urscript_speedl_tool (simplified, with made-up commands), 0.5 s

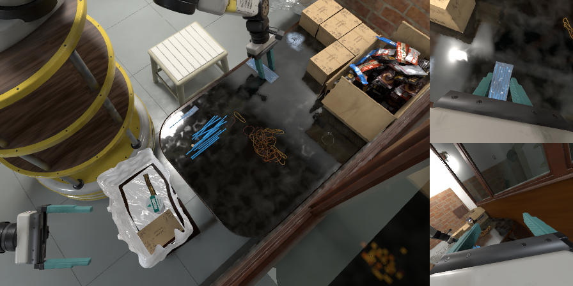R -324 727 65, 99 14 3, -1 32 -95, 110. L 178 967 702, 25 93 -27, -72 0 -69, 45. Camera 1452, -2 92 38, 100 2 0

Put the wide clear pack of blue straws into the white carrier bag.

right: speedl(in_tool([0.000, 0.000, 0.000, 0.00, 0.00, 0.00]), a=5)
right: rq_move(0)
left: speedl(in_tool([0.015, 0.007, -0.039, -0.01, 0.00, 0.01]), a=5)
left: rq_move(154)
